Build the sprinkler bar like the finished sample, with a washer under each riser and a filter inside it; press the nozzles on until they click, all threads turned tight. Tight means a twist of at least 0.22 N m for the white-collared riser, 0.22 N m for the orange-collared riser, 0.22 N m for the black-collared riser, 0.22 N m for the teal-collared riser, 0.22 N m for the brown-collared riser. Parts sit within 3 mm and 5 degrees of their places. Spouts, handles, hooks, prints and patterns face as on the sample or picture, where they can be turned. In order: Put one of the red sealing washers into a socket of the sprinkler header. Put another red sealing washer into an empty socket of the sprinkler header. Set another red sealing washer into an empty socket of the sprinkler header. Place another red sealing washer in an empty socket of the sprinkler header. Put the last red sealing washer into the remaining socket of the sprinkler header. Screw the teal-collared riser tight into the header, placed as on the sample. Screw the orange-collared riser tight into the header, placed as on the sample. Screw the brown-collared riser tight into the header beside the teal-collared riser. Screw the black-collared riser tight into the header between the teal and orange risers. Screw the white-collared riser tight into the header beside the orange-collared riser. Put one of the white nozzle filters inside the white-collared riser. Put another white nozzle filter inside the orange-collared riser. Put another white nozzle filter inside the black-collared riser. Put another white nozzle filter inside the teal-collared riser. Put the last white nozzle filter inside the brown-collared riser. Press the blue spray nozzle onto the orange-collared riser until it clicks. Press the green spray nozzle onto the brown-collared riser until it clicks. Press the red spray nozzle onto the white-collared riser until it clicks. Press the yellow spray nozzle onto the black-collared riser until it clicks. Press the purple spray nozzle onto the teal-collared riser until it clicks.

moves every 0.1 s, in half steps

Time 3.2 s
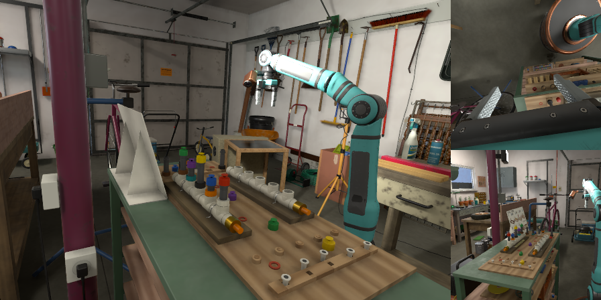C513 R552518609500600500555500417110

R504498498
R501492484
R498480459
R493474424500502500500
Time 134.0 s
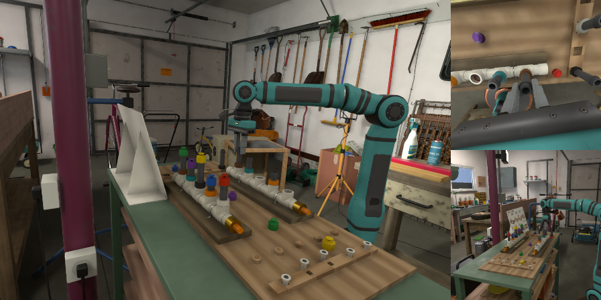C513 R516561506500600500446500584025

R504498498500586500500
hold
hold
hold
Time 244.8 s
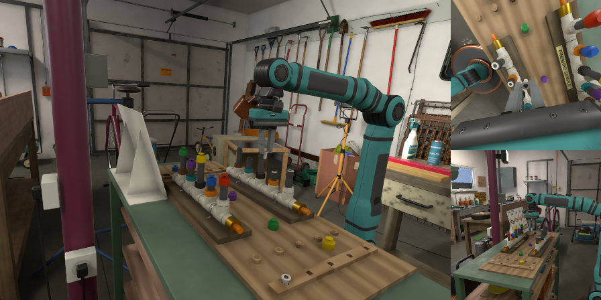C513 R531546453500600499406500466017

R479480629
R479486629
R479496629
R481514619
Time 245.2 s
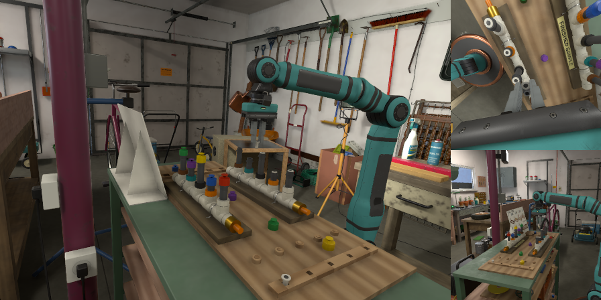C513 R527543476500600499406500466017

R485530604
R489540571
R495540540
R499530516
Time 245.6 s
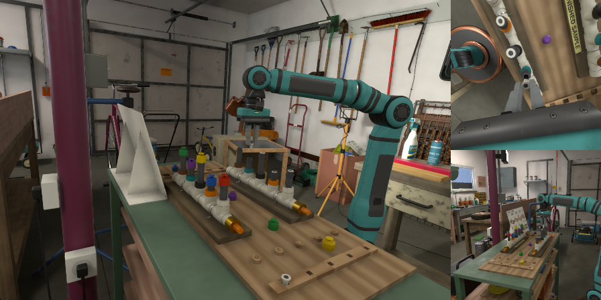C513 R524550491501600500406500466017

R501518506
hold
R503502501
hold
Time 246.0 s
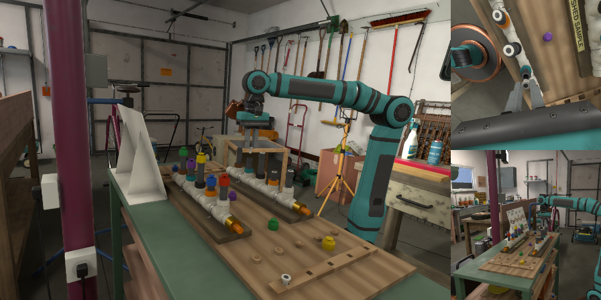C513 R524552491500600500406500466017

hold
R502498499
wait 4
R504498498
hold
hold
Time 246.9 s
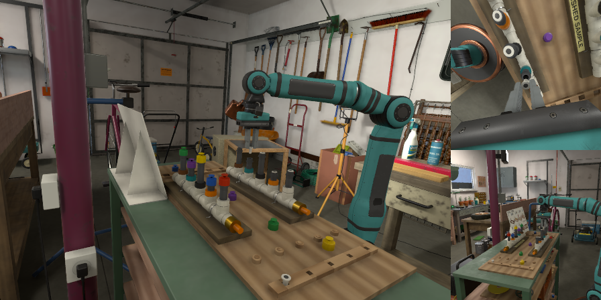C513 R524552491500600500406500466017

hold
R503508501
R503520501
R503528501
R503530501
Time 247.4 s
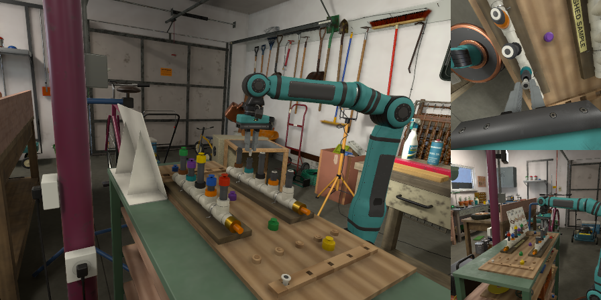C513 R524555491500600500406500466017

R503528501
R503524501
R502518499
R502514499
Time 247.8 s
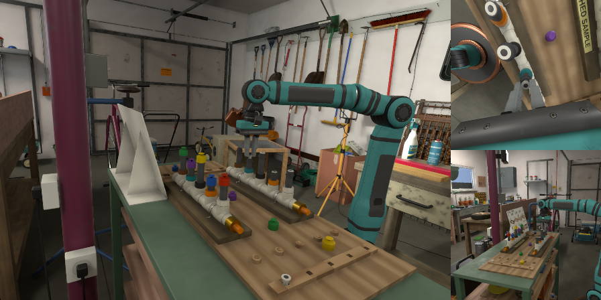C513 R524560491500600500406500466017

hold
hold
R503498501
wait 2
R503498501500500500515
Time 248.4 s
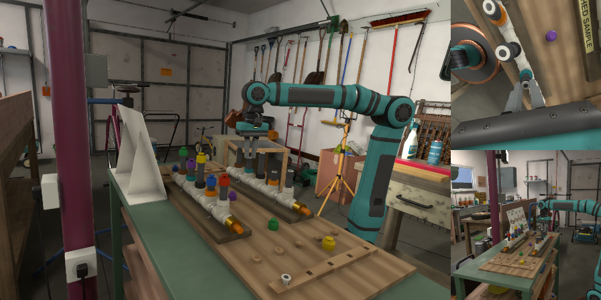C513 R524562491500600500406500466017

hold
hold
R502498499
R502484499
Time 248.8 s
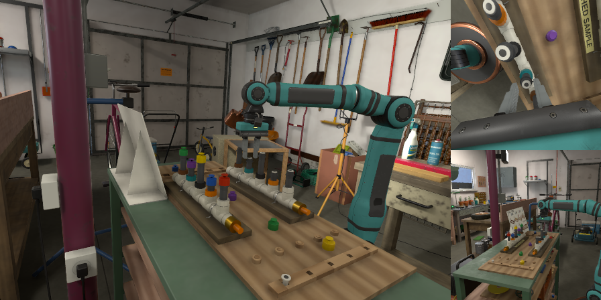C513 R524562491500600500406500466032

R503460496
R503434479
R505420449
R505428418
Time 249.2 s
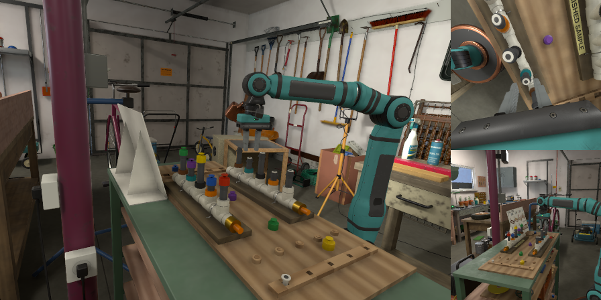C513 R525552488500600500406500466032

R508446395
R511470382
R510488376
R509500374
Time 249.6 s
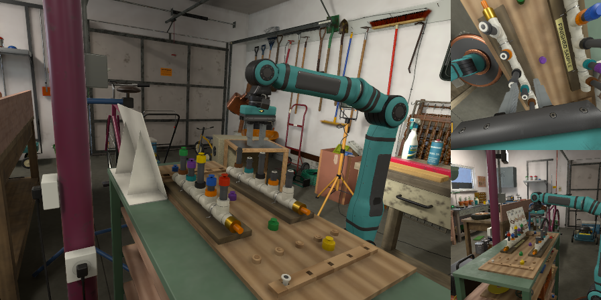C513 R526545468500600501406500466032

R508508372
R510514371
R508520372
R509524374
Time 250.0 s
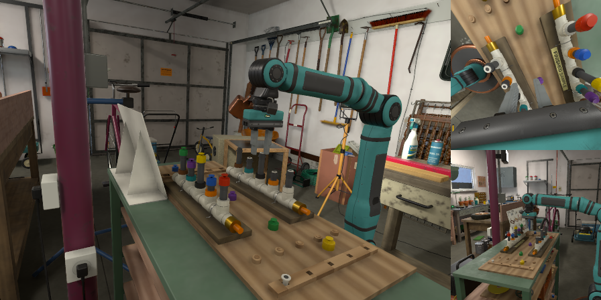C513 R527548445500600501406500466032

R510528376
R508530377
R508532377
R508536377
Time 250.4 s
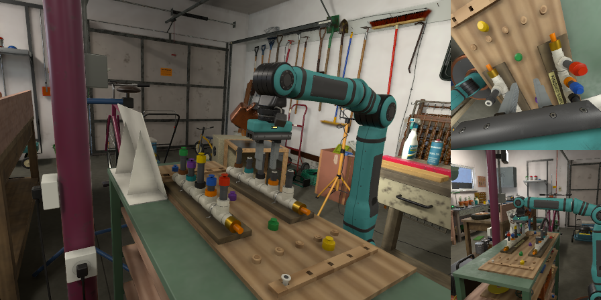C513 R528553423500600501406500466032

R509538379
R509538379
R507540379
R508542381
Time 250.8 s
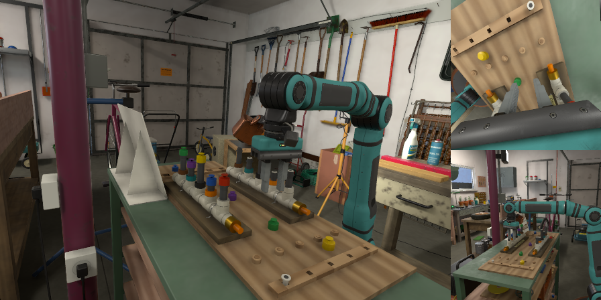C513 R530560401500600501406500466032

R506544382
R507546384
R507548384
R508548390
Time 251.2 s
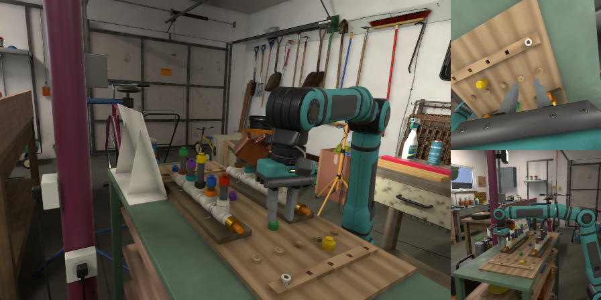C513 R531568379500600501406500466032

R508548399
R506544420
R504538443
R503526468
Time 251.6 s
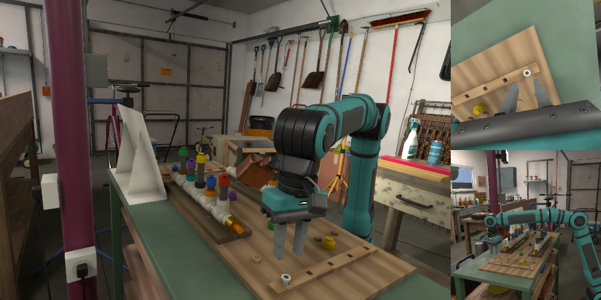C513 R532577363500600501406500466032

R503514488
R501506497
R501500502498500501500
R499500503
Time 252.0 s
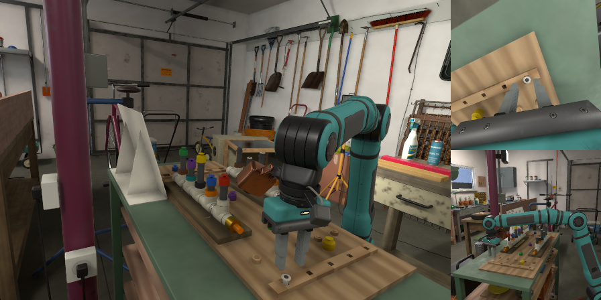C513 R532580361500600500406500466032

hold
hold
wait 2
R498496505
hold
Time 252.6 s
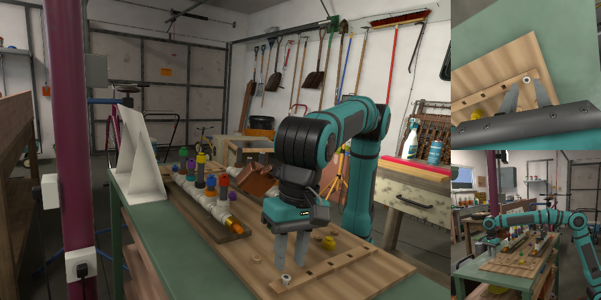C513 R532580361500600500406500466032

hold
R502496504
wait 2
R500510504
R498524505
